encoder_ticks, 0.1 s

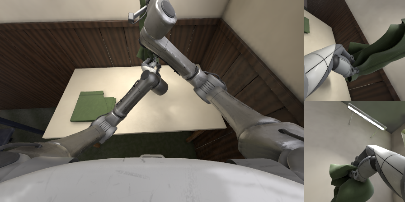R joints 58 14 -37 103 -37 -55 62, 723 40 678, 95 20 -23, 22 5 97, 6, tips 15 31 135, 26 53 135, 7 55 137, -12 51 131. L joints 30 5 -35 107 135 78 -30, 704 -3 342, 93 -36 -3, -35 -92 19, 0, tips 17 -41 135, 26 -53 135, 9 -54 137, -11 -52 132. Torso joints 858. Base. Camera 127 0 762, 54 0 -84, 1 -100 0
2704,2206,1621,3216,1629,1418,2753,6,15,31,135,26,53,135,7,55,137,-12,51,131,2387,2110,1646,3267,3580,2938,1710,0,17,-41,135,26,-53,135,9,-54,137,-11,-52,132,858,0,0,2048

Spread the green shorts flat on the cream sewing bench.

2695,2222,1625,3239,1655,1410,2736,0,21,74,116,19,31,125,6,40,129,-12,47,129,2382,2169,1634,3302,3593,2920,1655,0,23,-80,115,19,-31,124,5,-40,129,-11,-52,132,858,0,0,2048
